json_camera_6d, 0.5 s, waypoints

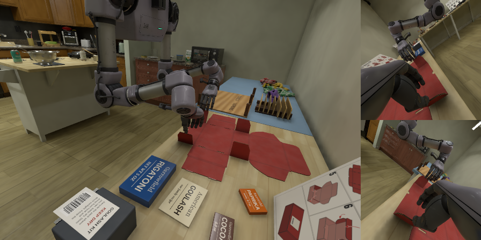R 34 33 700, -1 79 61, 38 -56 73, 27, tips 16 26 124, 22 68 126, 5 69 125, -13 69 122, -33 69 109. L 132 -69 925, -16 95 26, 34 -19 92, 27, tips 15 -26 124, 22 -68 126, 5 -68 126, -13 -69 122, -33 -69 109. Base. Camera 1241, 7 -90 -44
{"right": {"position": [0.034, 0.033, 0.700], "rotation": [-0.923, -0.241, 0.300, 0.385, -0.559, 0.735], "gripper": 0.027, "thumb": [0.016, 0.026, 0.124], "index": [0.022, 0.068, 0.126], "middle": [0.005, 0.069, 0.125], "ring": [-0.013, 0.069, 0.122], "little": [-0.033, 0.069, 0.109]}, "left": {"position": [0.132, -0.069, 0.925], "rotation": [-0.925, -0.237, 0.297, 0.344, -0.190, 0.920], "gripper": 0.027, "thumb": [0.015, -0.026, 0.124], "index": [0.022, -0.068, 0.126], "middle": [0.005, -0.068, 0.126], "ring": [-0.013, -0.069, 0.122], "little": [-0.033, -0.069, 0.109]}, "base": [0.000, 0.000, 0.000]}

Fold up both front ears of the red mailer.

{"right": {"position": [0.045, 0.019, 0.729], "rotation": [-0.923, -0.244, 0.297, 0.384, -0.569, 0.728], "gripper": 0.023, "thumb": [0.014, 0.030, 0.124], "index": [0.022, 0.069, 0.126], "middle": [0.005, 0.068, 0.125], "ring": [-0.013, 0.069, 0.122], "little": [-0.033, 0.070, 0.109]}, "left": {"position": [0.117, -0.055, 0.895], "rotation": [-0.926, -0.238, 0.292, 0.338, -0.180, 0.924], "gripper": 0.022, "thumb": [0.015, -0.031, 0.123], "index": [0.022, -0.068, 0.126], "middle": [0.005, -0.068, 0.125], "ring": [-0.013, -0.069, 0.122], "little": [-0.033, -0.069, 0.109]}, "base": [0.000, 0.000, 0.000]}
